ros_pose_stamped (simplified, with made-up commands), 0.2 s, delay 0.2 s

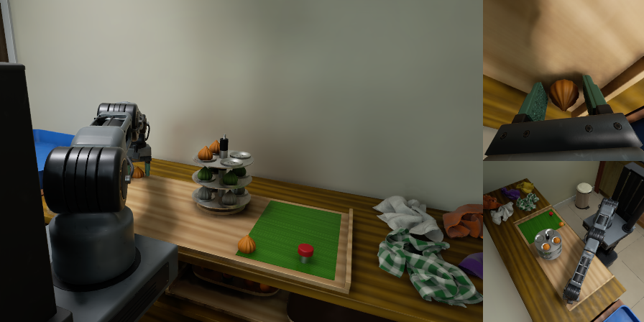R 617 322 32, 0 -1 -100, -71 70 -1, 57. Base. Camera -344 -404 466, 91 30 -30, 33 -94 7
pose: {position: {x: 0.6167, y: 0.3225, z: 0.0324}, orientation: {x: -0.387, y: 0.922, z: -0.005, w: 0.000}}
gripper: {position: 0.0575}
base: {forward: 0.0000, left: 0.0000, turn_left: 0.000}

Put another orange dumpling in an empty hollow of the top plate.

pose: {position: {x: 0.6166, y: 0.3225, z: 0.0321}, orientation: {x: -0.387, y: 0.922, z: -0.005, w: 0.000}}
gripper: {position: 0.0355}
